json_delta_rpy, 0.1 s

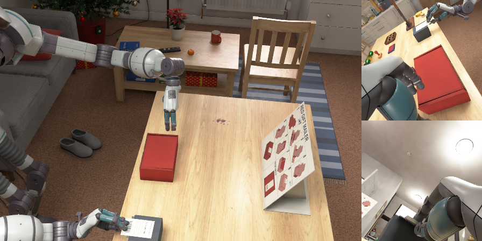R 710 -412 848, 98 0 -21, 21 0 98, 0, tips 21 47 153, 30 66 155, 6 66 155. L 798 137 914, -1 3 -100, -22 98 3, 68, tips 21 -14 153, 30 -102 155, 5 -102 155. Base. Camera 1028 -1320 2161, -9 76 -64, 99 13 2

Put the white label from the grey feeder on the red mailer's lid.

{"right": {"position": {"x": -0.7, "y": -0.1, "z": 5.3}, "thumb": {"thumb_x": 0.0, "thumb_y": 1.0, "thumb_z": -0.2}}}
